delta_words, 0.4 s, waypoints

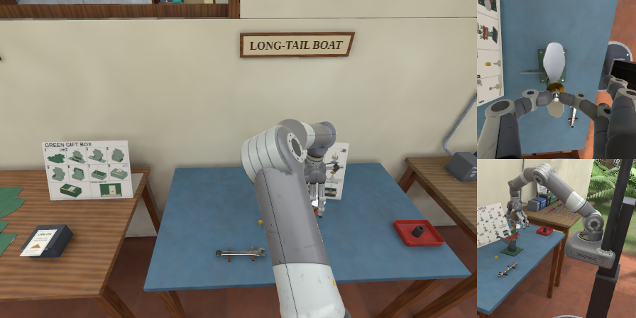R 275 696 630, 0 100 -7, 0 -7 -100, 9, tips 0 -19 158, 30 94 176, 0 14 160, -30 99 175. Base. Camera 928, 0 63 78, 100 0 0

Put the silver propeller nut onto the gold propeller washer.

R left 1 down 1 near 1 ccw 3 open 1t500498500i500501500m500501500r500500500 B500500500
